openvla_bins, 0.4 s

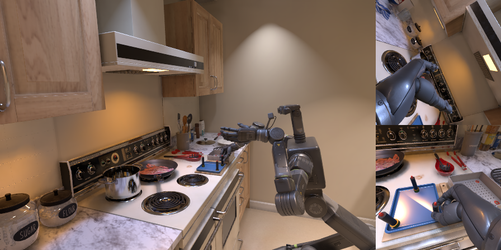R 243 239 1619, -44 87 -20, -59 -12 80, 5, tips 16 32 125, 17 62 127, 6 42 86, -10 35 68, -20 38 56. L 223 10 1194, -56 -28 78, 83 -23 51, 96, tips 15 12 123, 21 -106 124, 4 -106 125, -13 -107 122, -28 -104 102. Base. Camera 567, -4 -99 -16

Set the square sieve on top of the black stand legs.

127 128 128 128 128 128 255 128 107 125 131 148 125 127 162 138 127 178 149 121 179 154 127 128 128 128 128 128 255 128 128 128 128 128 128 128 128 128 128 128 128 128 128 128 128 128 128
